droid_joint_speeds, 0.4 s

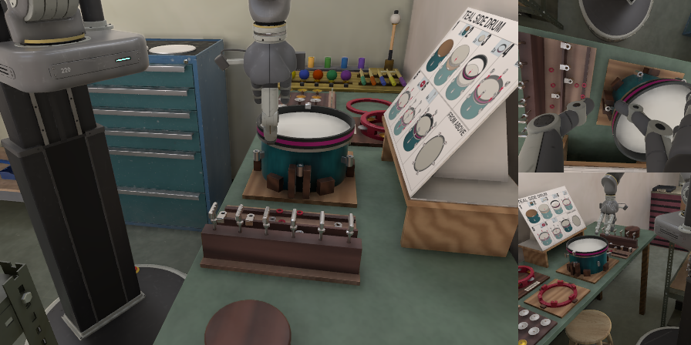R joints -4 32 25 117 -26 41 -101, 480 220 183, -5 6 -100, -63 78 8, 33, tips 0 -30 176, 30 125 157, 0 27 178, -30 124 157. Torso joints 891. Base. Camera 954 -342 468, -59 65 -47, 75 66 -2

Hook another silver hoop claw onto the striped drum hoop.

[0.35, 0.25, -0.05, -0.03, -0.18, -0.16, -0.54, 0.78, 0.000, 0.000, 0.000, 0.000, 0.000, 0.000, 0.000, 0.000, 0.000, 0.000, 0.000, 0.000, 0.000, 0.000, 0.000, 0.000]
